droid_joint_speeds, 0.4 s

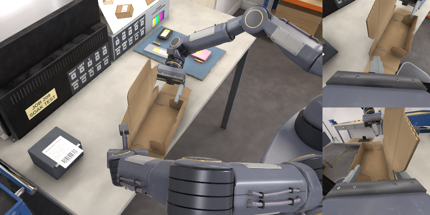R joints 15 80 17 49 29 79 59, 581 -28 61, -24 91 -33, 97 25 -2, 93. L joints 44 44 26 101 18 26 78, 525 243 73, 39 -57 -72, -82 -57 0, 0. Torso joints 581. Base. Camera 167 661 875, 35 -58 -74, -84 -55 3

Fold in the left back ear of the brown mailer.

[0.00, 0.00, 0.00, 0.01, 0.00, 0.00, -0.01, 0.16, -0.27, 0.37, -0.08, -0.37, 0.13, -0.26, 0.15, 1.00, -0.001, 0.000, 0.000, 0.000]
